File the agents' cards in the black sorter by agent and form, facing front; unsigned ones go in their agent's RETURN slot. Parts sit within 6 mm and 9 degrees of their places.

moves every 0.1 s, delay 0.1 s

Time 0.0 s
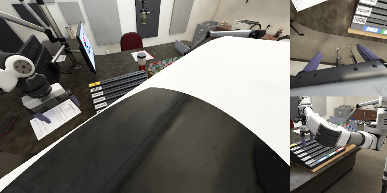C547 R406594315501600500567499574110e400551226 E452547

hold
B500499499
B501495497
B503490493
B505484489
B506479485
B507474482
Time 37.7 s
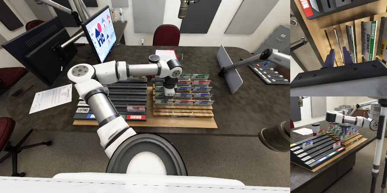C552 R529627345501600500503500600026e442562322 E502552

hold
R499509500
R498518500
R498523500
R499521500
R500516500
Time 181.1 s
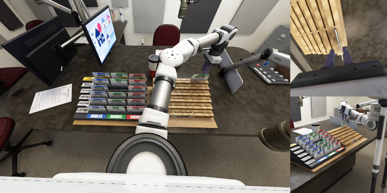C552 R595609388499600500503500600026e521557338 E502552

hold
hold
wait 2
R499509500500499499500
R499517500
R499523500
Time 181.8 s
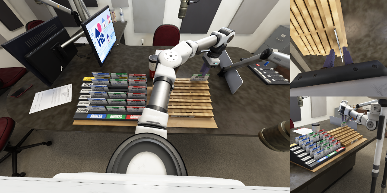C552 R595613388500600500502500600026e519559339 E502552

R501521500
R501516500
R500510500500500500474
R500505500
R500503500
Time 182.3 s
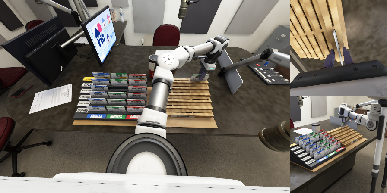C552 R595620388500600500503500600026e519562340 E502552

hold
hold
hold
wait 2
R500490500
R500478500
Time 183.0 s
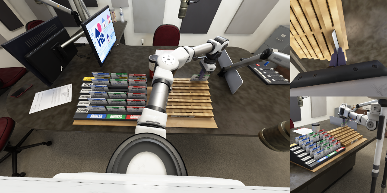C552 R595620388500600500503500600001e519562340 E502552

R500463499
R497457499
R485459498
R471467496
R455479494
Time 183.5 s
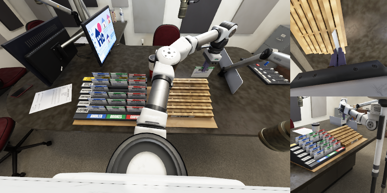C552 R592602388500600500503500600001e518554338 E502552

R446489493
R442496493
R441497493
R441498493
R440498492
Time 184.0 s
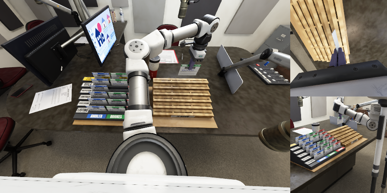C552 R565597384501600500503500600001e490549339 E502552

R441498492
R441498492
R442497493
R441497493500500501500
R441497492
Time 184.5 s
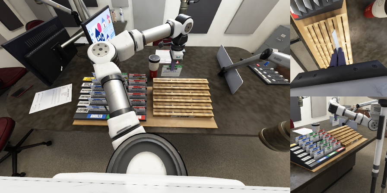C552 R533596380501600501503499600001e458547329 E502552

R441498492
R442497493
R442497493
R442497492499500500500
R442497492
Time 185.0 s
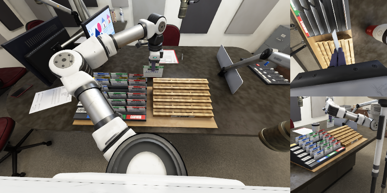C552 R503594376501600501503499600001e438548314 E502552

R442497493
R442497493
R442497493
R442497492
R441497492
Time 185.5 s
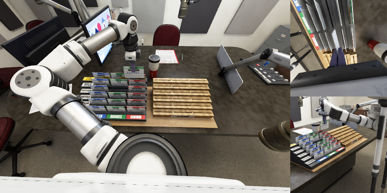C552 R474592372501600500503500600001e424550298 E502552

R442499493
R447507494
R456518495
R472534497
R488546499
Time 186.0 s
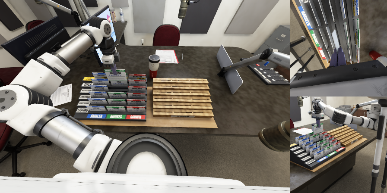C552 R450599369501600500503500600001e416556287 E502552

R498550500
R500544500
R499531500
R500520500
R500510500
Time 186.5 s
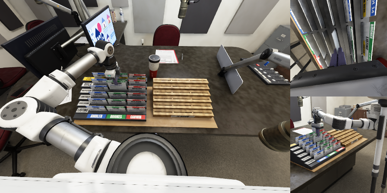C552 R450617369501600500503500600001e414564286 E502552

hold
hold
hold
R500502501
R500505501499501500500
R500507501
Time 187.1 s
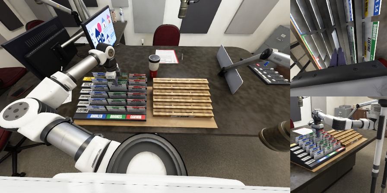C552 R450620369501600500503500600001e414566286 E502552

R499507500
R499509500
R500512500
R500514500
R500514500
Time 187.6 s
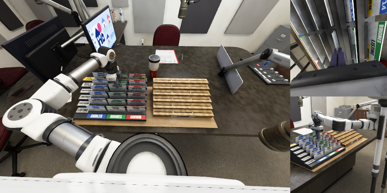C552 R450624369501600499504501600001e414568286 E502552

R500512500
R500509500
R500505500
R500502500
hold
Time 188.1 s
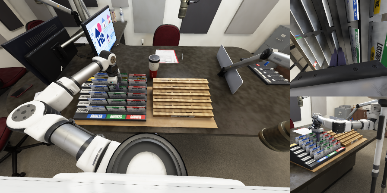C552 R450629369501600499504501600001e414570286 E502552

hold
R500501500500499500525
hold
hold
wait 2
R500500500
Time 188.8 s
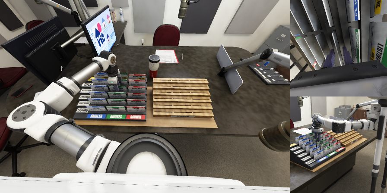C552 R450629369501600499503501600026e414571286 E502552

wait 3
R500491500
R500481500
R500469500
R500462498
R500457491
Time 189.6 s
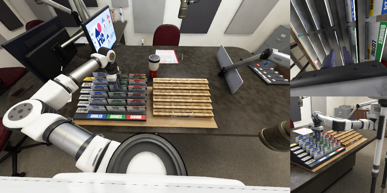C552 R450622369501600499503501600026e414567286 E502552

R500457482500501500510
R499463471
R499471461500500500520
R498480454
R499487452499500500528e494484455
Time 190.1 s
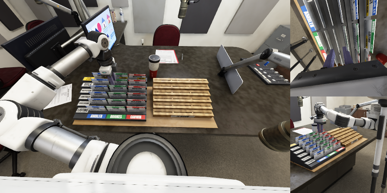C552 R449603359501600500503500600028e413558277 E502552

R499494455e497483456
R499497461499500500504
R499499472
R499500482
hold
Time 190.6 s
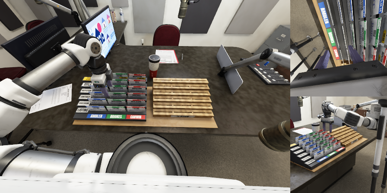C552 R449599338501600500503500600060e411553256 E502552

R500500497
hold
hold
hold
hold
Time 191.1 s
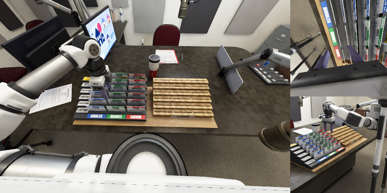C552 R449599336501600499503501600060e411553255 E502552

hold
hold
hold
hold
hold
